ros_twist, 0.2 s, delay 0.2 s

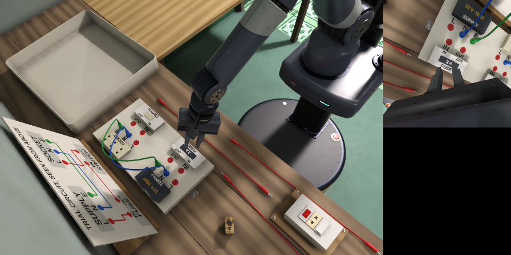R 573 -113 92, 28 -4 -96, 66 -71 22, 23. Camera 827 196 853, -33 -39 -86, -70 71 -6

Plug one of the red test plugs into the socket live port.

twist: {linear: {x: -0.006, y: 0.121, z: -0.017}, angular: {x: -0.47, y: 0.40, z: 0.35}}
gripper: {position: 0.023}
